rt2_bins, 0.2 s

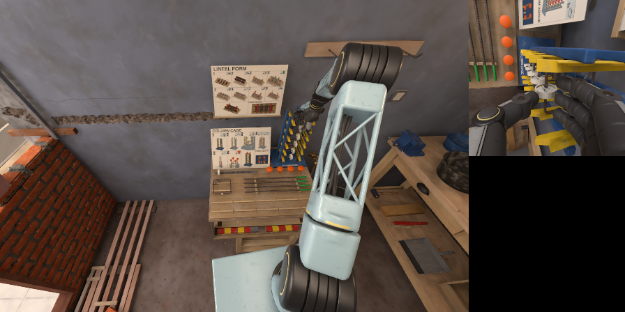R 835 -364 379, 31 -4 -95, 94 -11 31, 24, tips 0 -25 176, 30 22 178, 0 23 178, -30 22 178. Base. Camera 18 191 1080, 67 -11 -74, -16 -99 0

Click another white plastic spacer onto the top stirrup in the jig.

0 128 128 128 128 128 128 228 128 129 127 128 128 128 128 128 128 128 128 128 128 128 128
